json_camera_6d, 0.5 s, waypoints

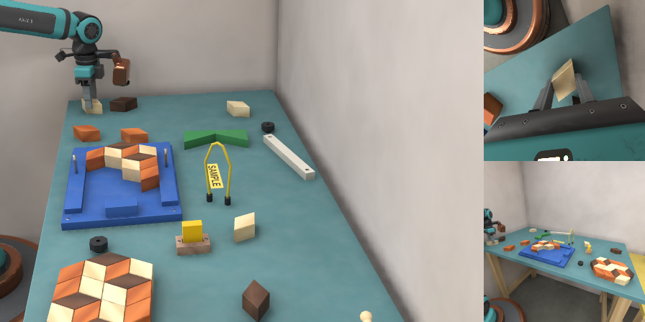R -450 -178 2000, -1 90 44, 6 -44 89, 40. Base. Camera 757, 0 -90 -44
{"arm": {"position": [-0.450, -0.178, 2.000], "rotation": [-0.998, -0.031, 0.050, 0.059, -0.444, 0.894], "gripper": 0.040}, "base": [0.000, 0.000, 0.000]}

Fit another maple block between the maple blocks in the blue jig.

{"arm": {"position": [-0.401, -0.156, 1.821], "rotation": [-0.985, -0.075, 0.157, 0.174, -0.440, 0.881], "gripper": 0.030}, "base": [0.000, 0.000, 0.000]}
